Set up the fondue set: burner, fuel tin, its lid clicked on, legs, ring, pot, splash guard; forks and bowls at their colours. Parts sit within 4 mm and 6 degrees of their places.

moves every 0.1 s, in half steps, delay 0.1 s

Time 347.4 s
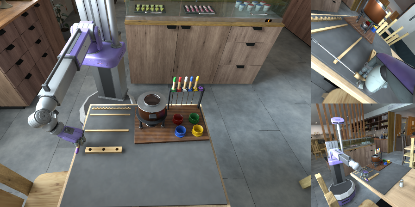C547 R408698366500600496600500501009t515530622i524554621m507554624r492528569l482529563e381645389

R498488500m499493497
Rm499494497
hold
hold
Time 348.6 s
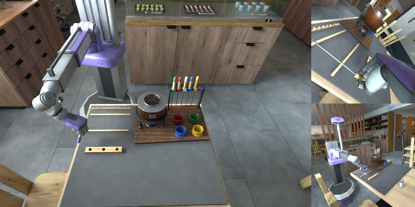C547 R415683376496599483600504498009t514530622i524554621m506555624r492528568l482529563e390631410

R565424569475508508500
R567426567477508506500
R571428566475506506500
R572430564475506506500
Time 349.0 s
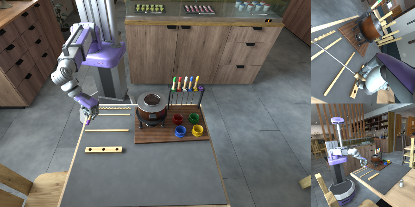C547 R428668390489594467599508490009t514530622i524554621m506555624r492528568l482529563e404620433

R574430562475508508500
R576432560475508506500
R577434557475508506500
R581436557475508506500
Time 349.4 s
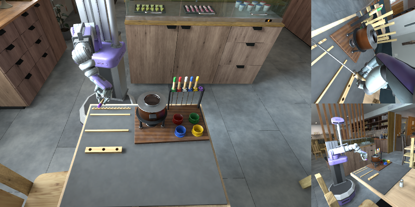C547 R444654401482585451598511483009t514530622i524554621m506555624r492528568l482529563e419611453

R583438554477506507500
R585438552475506508500
R586438550475508506500
R588440550475508506500
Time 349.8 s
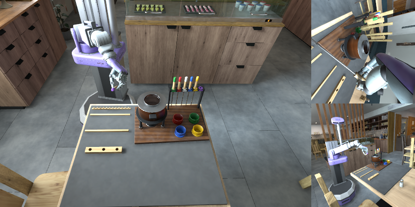C547 R461641412475574438596513476009t514530622i524554621m506555624r492528568l482529563e436605469

R590442547475506506500
R591444543475506506500
R593446541475508508500
R597448538475508508500
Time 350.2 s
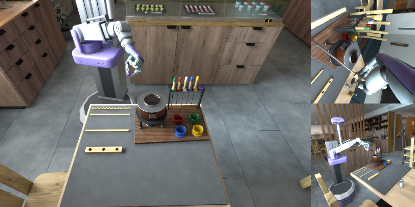C547 R480628421468561427594512469009t514530622i524554621m506555624r492528568l482529563e455600482

R596450536475506506500
R598452534475506506500
R599454530475508508500
R605458527475508508500
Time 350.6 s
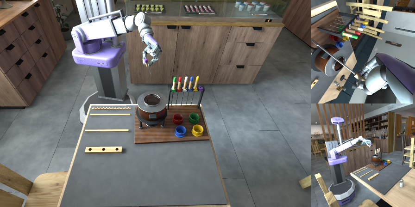C547 R500618428461545420592510461009t514530622i524554621m506555624r492528568l482529563e477597491

R605460525475506508500
R606464523475506508500
R610468518473506506500
R609474512475506506500
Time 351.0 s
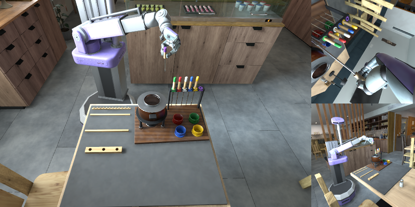C547 R523609433455528416589508455009t514530622i524554621m506555624r492528568l482529563e501597497

R611478510475506508500
R612484506475508508500
R613494499475508508500
R614508493473506506500
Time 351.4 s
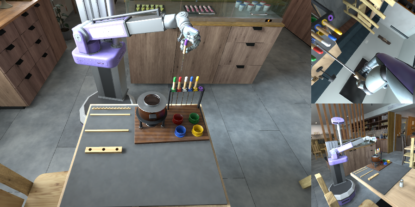C547 R546605435449511415586503449009t514530622i524554621m506555624r492528568l482529563e528602499

R608520490475506506500
R589538487477506507500
R565548486481504507500
R535548489486502504500
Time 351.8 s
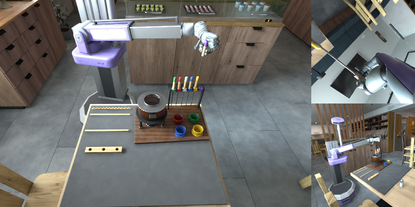C547 R567610433444493417583498444009t514530622i524554621m506555624r492528568l482529563e549615497

R513540494490502501500
R501526496494502501500
R500514498
R498504498
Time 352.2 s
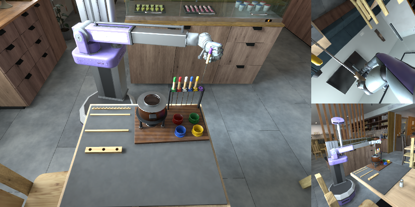C547 R570618432443487419582496443009t514530622i524554621m506555624r492528568l482529563e552623496

hold
hold
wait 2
R500500500
R502502500
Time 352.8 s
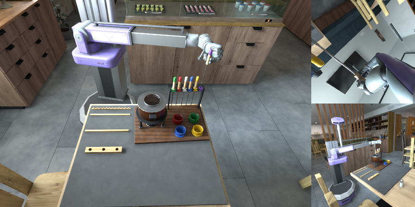C547 R570618432443487419582496443009t514530622i524554621m506555624r492528568l482529563e552623496

R502506500498500500500
R500508500
R498510500
R496512499
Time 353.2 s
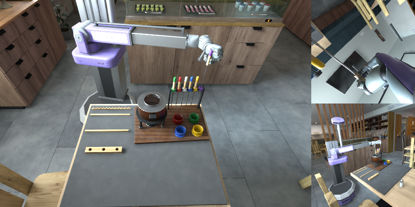C547 R571620432443486419582496443009t514530622i524554621m506555624r492528568l482529563e552625496

R496520499
R494532501502496498500
R492558503502484498500
R492582503500472498500
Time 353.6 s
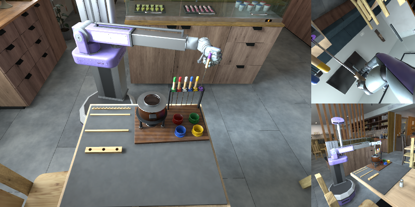C547 R571625432445487418583495445009t514530622i524554621m506555624r492528568l482529563e549632497

R494600501500478500500
R496604501
R498598500
R498582500
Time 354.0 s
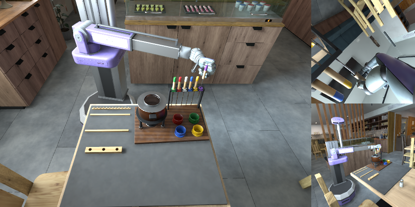C547 R570646432455487412589495455009t514530622i524554621m506555624r492528568l482529563e544650497

R498556498
R498534498
R498514498
hold
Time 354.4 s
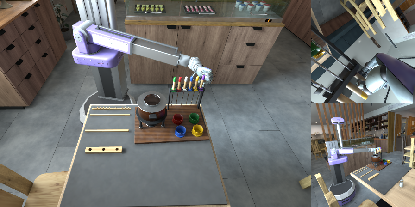C547 R570657432455487412589495455009t514530622i524554621m506555624r492528568l482529563e544658497

R498498500
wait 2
Rt501509498i499496499m500497499r500500499l501500500
Rt500501500i500501500m500501500r500500501l500500501
Rt500499500r499500500l500500501
